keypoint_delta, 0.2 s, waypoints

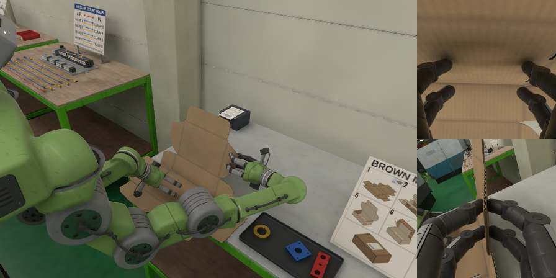R 87 655 875, -65 12 75, 74 36 58, 0, tips 18 -7 146, 18 6 146, -18 8 145, -18 -6 145. L -151 786 899, 43 77 47, -74 1 67, 80, tips 18 48 147, 18 -47 147, -18 -48 147, -18 48 146. Base. Camera 1614, 0 54 84, 100 0 0

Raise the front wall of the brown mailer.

R492500490490494490489488493t500516492i500480490m500480490r500518490 L501511501502498498496501504t500498500i500500501m500500500r500500500 B500500500
